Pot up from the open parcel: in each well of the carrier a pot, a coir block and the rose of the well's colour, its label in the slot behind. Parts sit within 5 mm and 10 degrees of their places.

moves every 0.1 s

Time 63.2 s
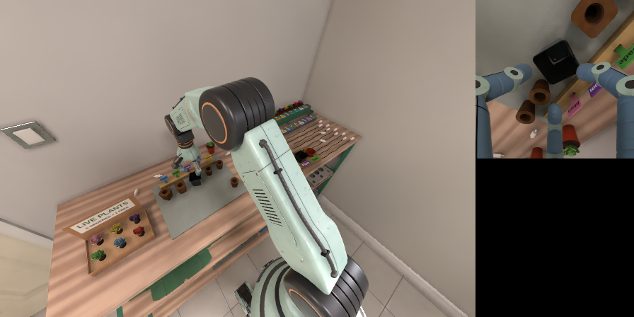C546 R450642369501600499435501576056t500464647i530518647m469518647e500537313 E467546

R500509500t500489500i510506500m491505500
R500519500
R500526500
R500527500
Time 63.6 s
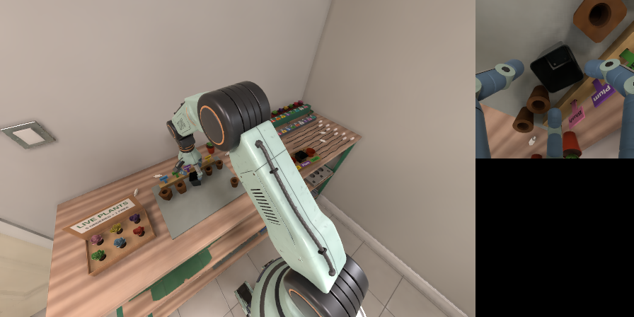C546 R450648369501600499435501576073t500455647i538522647m462522647e499539315 E467546

R500523500
R500517500500500500500
R500509500
R500503500
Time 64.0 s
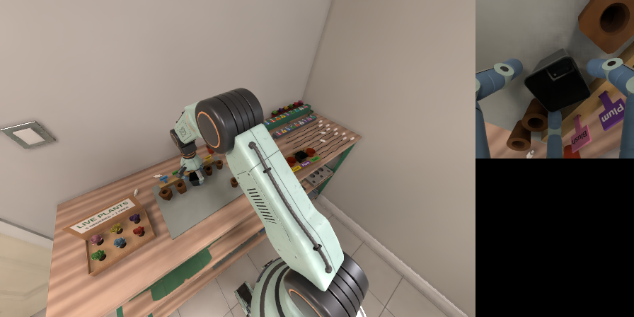C546 R450657369501600499435501576077t500453647i540523647m460523647e497543317 E467546

hold
hold
Rt500506500i495497500m505497500
Rt500502500i498499500m502499500
Rt500505499i493496499m507496499
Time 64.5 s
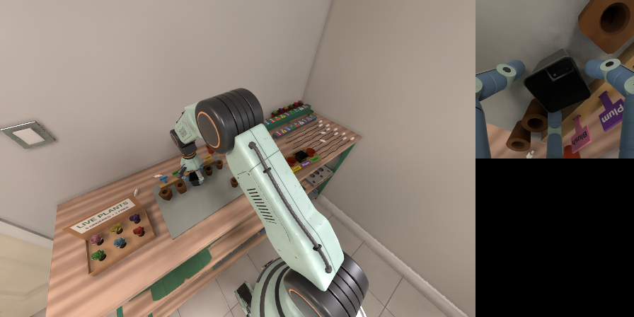C546 R450657369501600499435501576071t500457647i538522647m462522647e497543317 E467546

Rt500505500i496497500m505497500
Ri496498500
Rt500504500i496498500m504498500
Rt500499500i496498500m501500500
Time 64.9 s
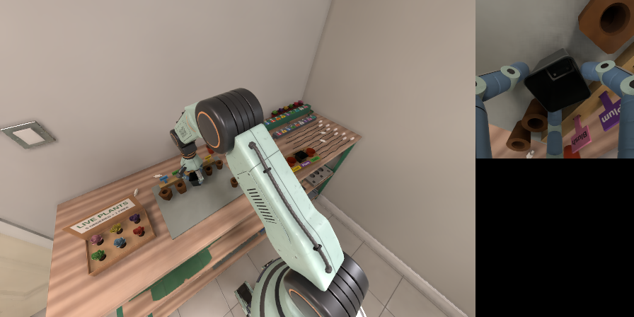C546 R450657369501600499435501576062t500461647i534520646m467519647e497543317 E467546

Rt500503499m504498499
Rt500506499i494497499m507496499
Ri496497499
R500498500t500506499i496497499m506496499
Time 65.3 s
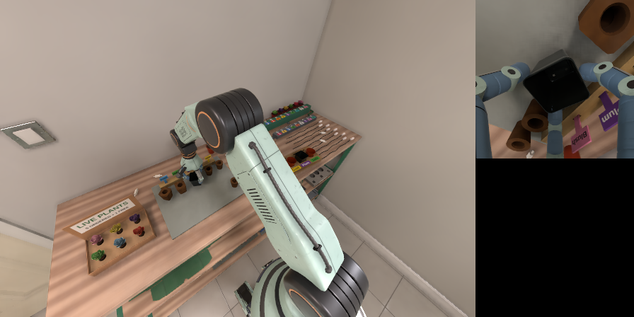C546 R450657369501600499435501576059t500462646i532519647m468519647e497543317 E467546

R500490500500501500500m505495498
R502479500500503500500
R507470501500505500500
R514465502500508500500
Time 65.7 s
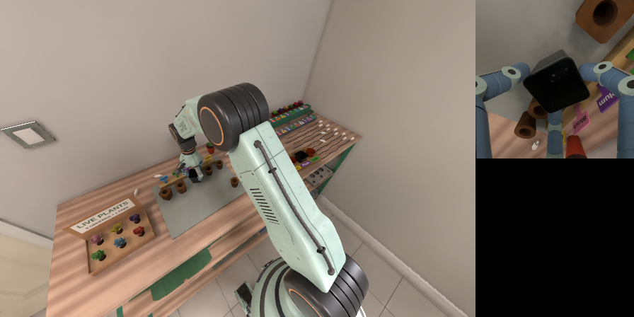C546 R451649370501600499438501579059t500462646i532519647m469519646e500539315 E467546

R526463504500511500500
R537467506500513500500
R544475507499514500500
R548482508499515500500
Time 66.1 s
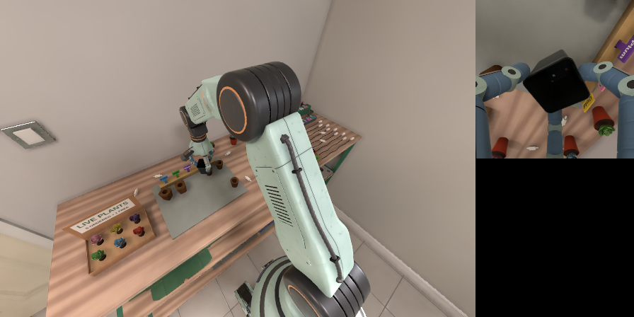C546 R466635372500600499454501589059t500462646i532519647m469519646e510529311 E467546

R551488508500516499500i496496499m504495499
R552492508500517499500
R552496509500517499500
R552499509500517499500
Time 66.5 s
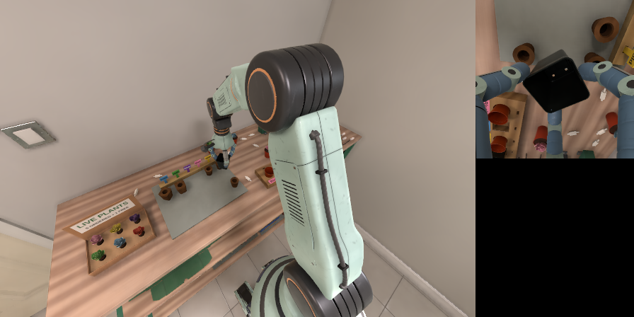C546 R485631375500600499475501597059t500462646i532518647m468518646e520524308 E467546

R552500508500518500500
R553500508500518500500
R553500509500518499500
R552500508500517499500
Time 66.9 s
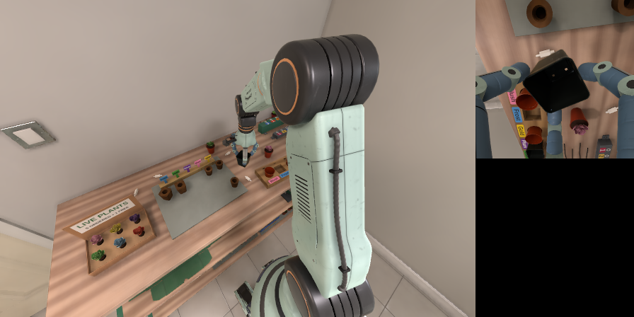C546 R511631380499600499505501600059t500462646i532518647m468518646e529522308 E467546

R552501508500517499500
R552502508500517499500
R553504508500516499500
R552505509500515499500
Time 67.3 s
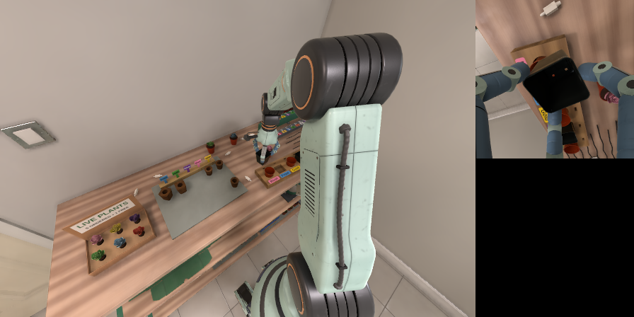C546 R534632383499600499530501595059t500462646i532518647m468518646e536522310 E467546

R550508508500513499500
R547512508500512499500
R537518506500510500500
R526523504500507500500
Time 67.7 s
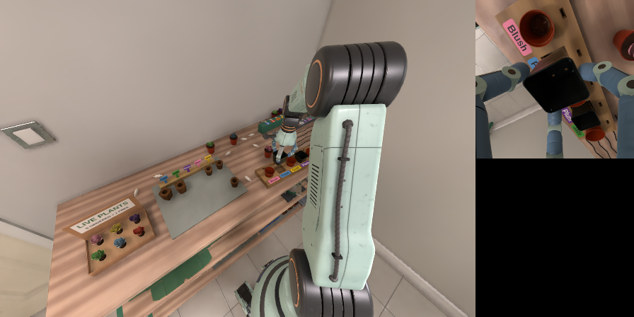C546 R552636386499600499546501589059t500462646i532518647m468518646e544525316 E467546

R514522502500504499500
R505518501
R500510500
hold
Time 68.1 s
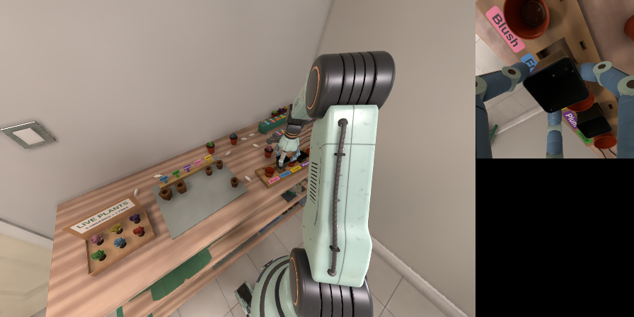C546 R558645387500600498550502586059t500462646i532518647m468518646e545528320 E467546

R500500500
hold
R500501500
R500508501
R501515501500500501500
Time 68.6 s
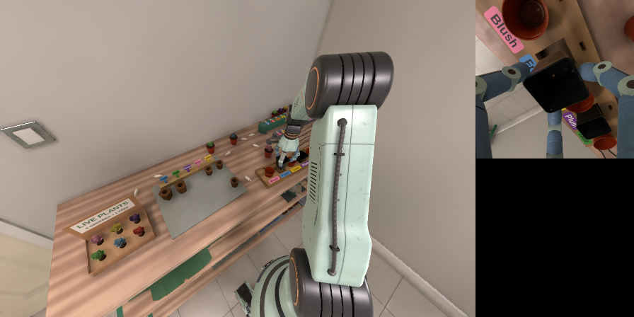C546 R558646387500600499550501587059t500462646i532518647m468518646e545529321 E467546

R501519501
R500520501
R500517500
R500513500500499500500
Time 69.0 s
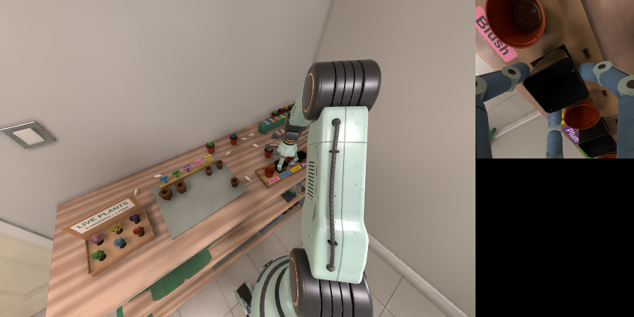C546 R558655388499600498550502587059t500462646i532518647m468518646e546532325 E467546

R500507500
R500502500500500500500
hold
hold
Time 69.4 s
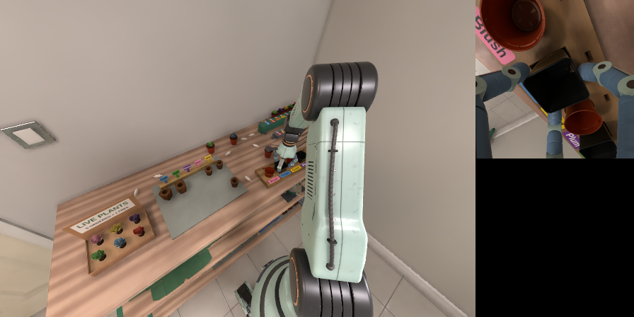C546 R558656388499600498550502587060t500461647i532518646m468518646e546533326 E467546

Rt500504499i498497499m503496499
Rt500501500i499499500m501499500
Rt500499500i501501500m499501500
Rt500497500i503502500m497502500
Rt500495500i505503500m496502500
Rt500496500i504502500
Rt500498500i503502500m497502500
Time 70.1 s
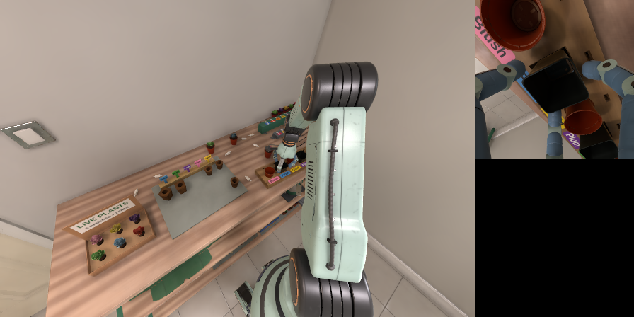C546 R558656388499600498550502587069t500456647i536521646m464521646e546533326 E467546

hold
R500499500m498501500
R500491500i501501500
R498481500
R492475497500497500500
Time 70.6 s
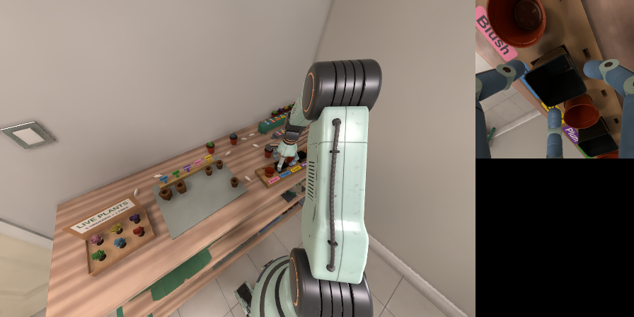C546 R558653388499600498550502587071t500456647i537522646m462522646e546531324 E467546

R483473493500494500500
R470477489500491500500
R459483486500489500500
R455490485500487500500
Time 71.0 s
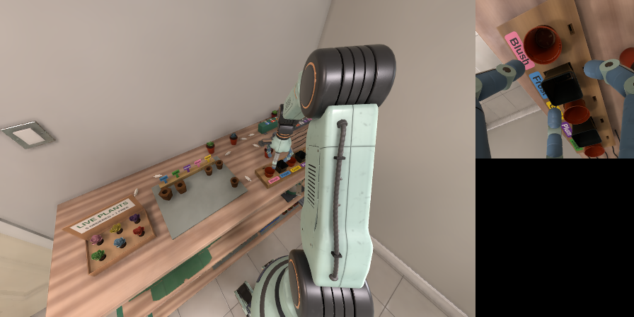C546 R545642383499600499538501592071t500456647i538522646m462522646e540525316 E467546

R454494484500486500500
R454497484500486500500
R453499484500486500500
R453500483499486500500
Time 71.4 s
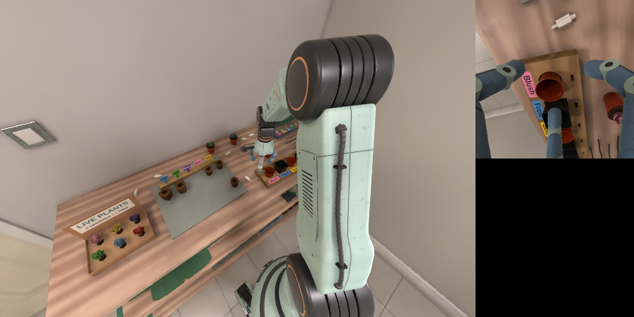C546 R525641376501600499518501598071t500456647i538522646m462522646e533522310 E467546

R454500484499486501500
R455501484500487501500
R458502485500489500500
R463502487500492500500
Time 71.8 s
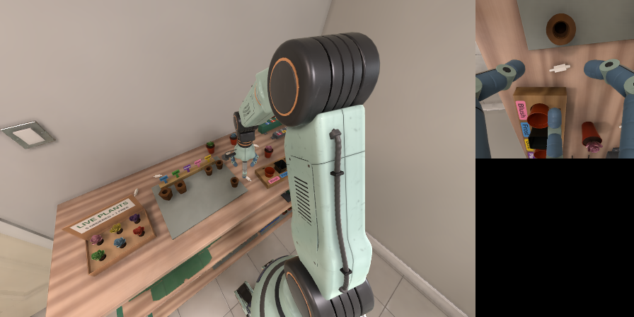C546 R506641369501600499498501600071t500456647i538522646m462522646e526521306 E467546

R469503490500494501500
R481508494
R493512498
R499509500
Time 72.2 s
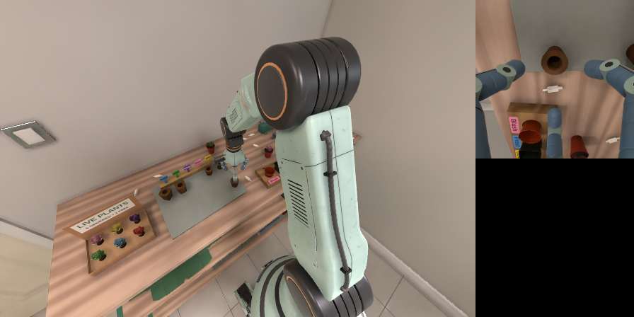C546 R497643366501600499493501600071t500456647i538522646m462522646e522522307 E467546

R500503500500499500500
hold
hold
R500509500t500505500i496498500m504498500
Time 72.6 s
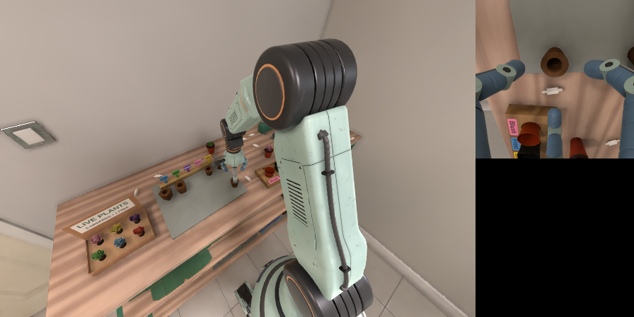C546 R497645366501600499492501600071t500456647i538522646m462522646e522523307 E467546

R500519500
R500525500t500505500i496497500m504498500
R500527500t500505500i496497500m504498500
R500523500t500503500
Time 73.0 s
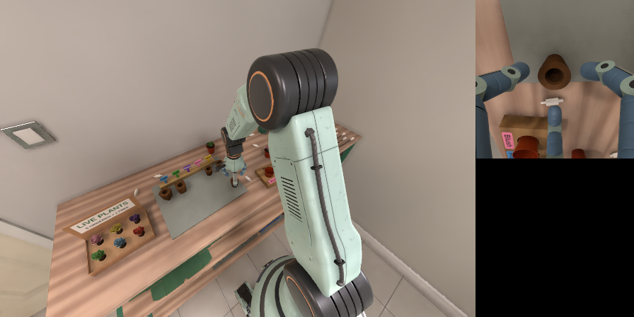C546 R497655366501600499492501600061t500462647i534519647m466519646e520527313 E467546

R500517500t500505499i493496499m507496499
R500509500t500502500i498499500m502499500
Rt500501500
Rt500499501
Rt500499500i501501500
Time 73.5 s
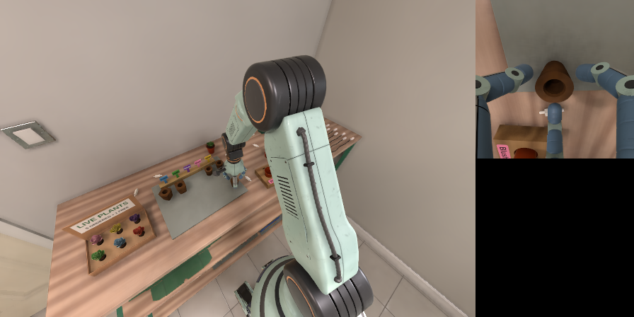C546 R497660366501600499492501600053t500465646i530517646m470517646e518529315 E467546

Rt500506500i495497500m505497500
Rt500502500i498499500m502499500
Rt500505498i494496498m506496498
Rt500505500i496498500m504498500
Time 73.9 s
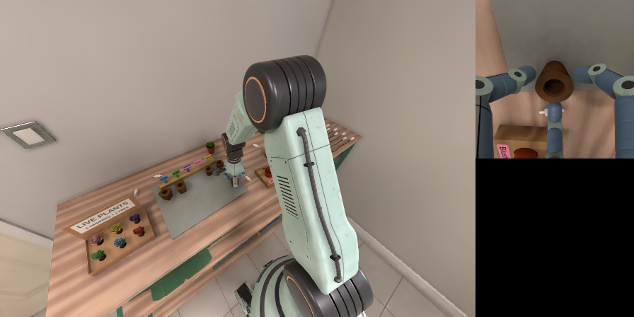C546 R497659366501600499492501600047t500468646i527515646m473516646e519529315 E467546

Rt500504500
Rt500503501i498499501m502499501
Rt500503500i497498500m503498500
Rt500503499i497498499m503498499
R500499500t500504498i495497498m505497498
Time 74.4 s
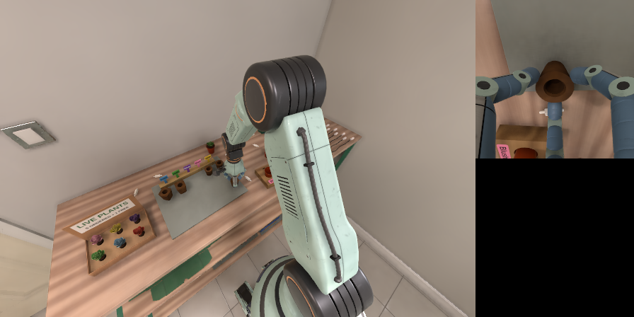C546 R497659366501600499492501600039t500473647i524514647m476514646e518529315 E467546

R500490500i495497498
R502478501t500505499i494496498m506496498
R508468503
R515463506i494497498
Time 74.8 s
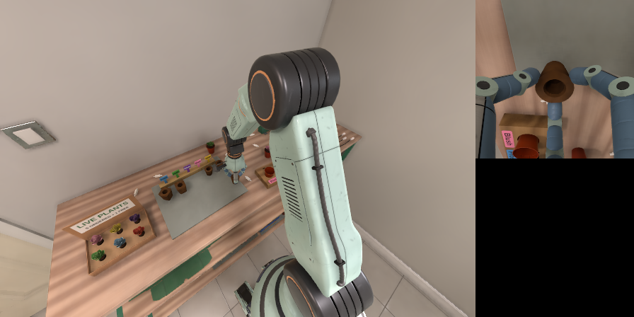C546 R499651366501600499492501600037t500473646i523513646m477513646e521525311 E467546

R526463512
R535468516
R543475520
R547482522
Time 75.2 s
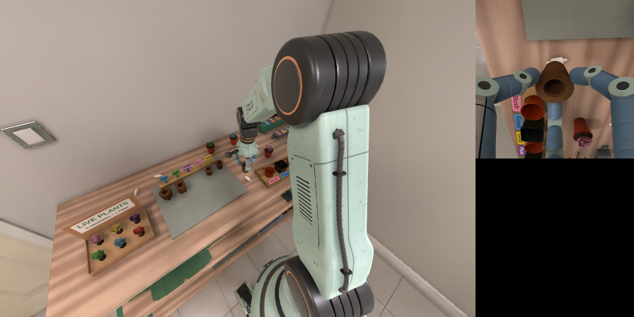C546 R513637373500600499492501600037t500474647i523513646m477513646e529520306 E467546

R548490522
R549494522
R550497523
R550499523
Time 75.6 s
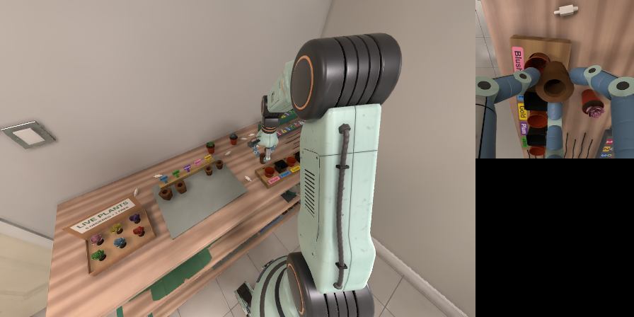C546 R534633383500600499492501600037t500474647i523513646m477513646e536522311 E467546

R549500523
R549500523
R549501523
R549501522
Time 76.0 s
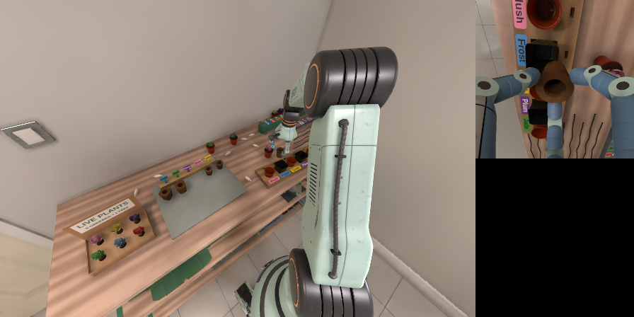C546 R556634394500600499492501600037t500474647i523513646m477513646e545527319 E467546

R549500522
R550500523
R550501523
R550501523
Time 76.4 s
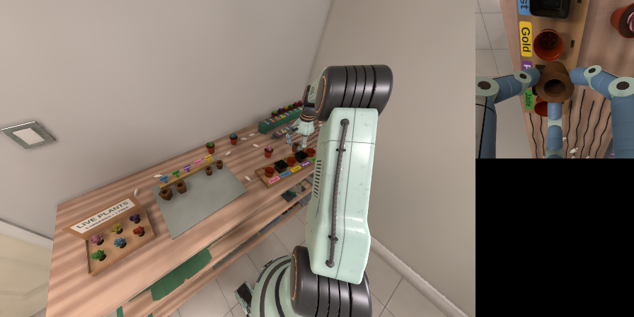C546 R575634402500600499492501600037t500474647i523513646m477513646e555536328 E467546

R549501522
R547502521500500500500
R542503519
R535505517
